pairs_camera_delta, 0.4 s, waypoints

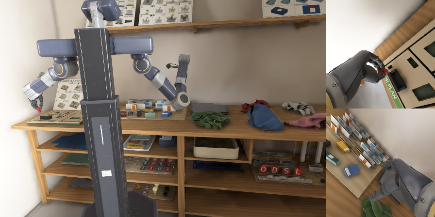R 119 -144 1479, 4 97 26, -9 -25 96, 96, tips 15 -12 123, 21 106 124, 4 106 125, -13 107 122, -28 104 102. L -935 -5 1537, 20 98 5, 97 -19 -17, 9, tips 15 -34 124, 24 -59 125, 5 -57 126, -10 -43 56, -22 -42 51. Base. Camera 477, -3 -96 -26

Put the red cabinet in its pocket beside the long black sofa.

R: position x=+5 y=+2 z=-1 rotation rx=+0.0 ry=+0.0 rz=+0.2 | L: position x=+4 y=-3 z=-2 rotation rx=+0.0 ry=-0.1 rz=+0.2 grip=-9 thumb thumb_x=+1 thumb_y=-20 thumb_z=-7 index index_x=-2 index_y=+9 index_z=-3 middle middle_x=+0 middle_y=+12 middle_z=-5 ring ring_x=+0 ring_y=+1 ring_z=+0 little little_x=+1 little_y=+1 little_z=+1 | base forward=+5 left=+15 turn_left=-0.1
